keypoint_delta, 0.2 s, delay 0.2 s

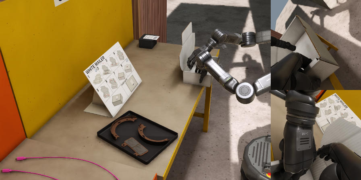R 348 903 1729, -16 99 2, -94 -14 -32, 92, tips 15 -7 124, 21 100 125, 4 100 125, -13 100 121, -27 99 105. L 358 974 1666, -21 98 1, -40 -8 -91, 4, tips 15 -45 122, 22 -64 124, 5 -64 123, -12 -63 120, -27 -64 109. Base. Camera 1810, -3 52 85, 100 5 0

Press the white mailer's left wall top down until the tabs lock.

R498505495493501497501499503t500500500i500500500m500499500r500500500l500502500 L501504500502501503499500495t507471484i499515495m500506498r500506498l500500500 B500500500
